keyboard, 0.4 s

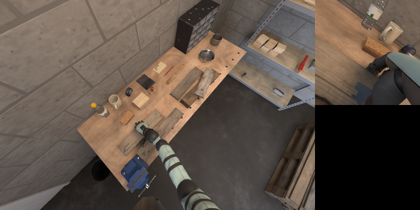R -129 935 142, -5 100 -1, -72 -2 69, 96, tips 15 -13 122, 26 102 125, 5 102 125, -16 102 122, -39 100 104. Base. Camera 953, 0 93 36, 100 0 0

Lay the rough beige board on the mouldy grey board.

> x12 thumb 1 19 4 index 0 -6 2 middle 0 -1 0 ring 0 -2 -1 little 1 -3 1
